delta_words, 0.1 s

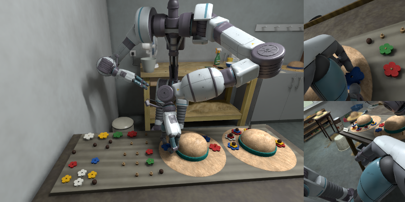R -85 339 1051, 58 62 53, 65 4 -76, 119, tips 21 -14 152, 30 130 154, 6 130 155. L 69 506 582, -11 99 -6, -37 1 93, 17, tips 25 -32 133, 26 -84 135, 9 -54 90. Base. Camera 541, 0 41 91, 100 1 0

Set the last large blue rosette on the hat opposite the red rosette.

Rt500500500 L right 1 down 2 near 1 close 1t500500500i500500500m500500500 B500500500
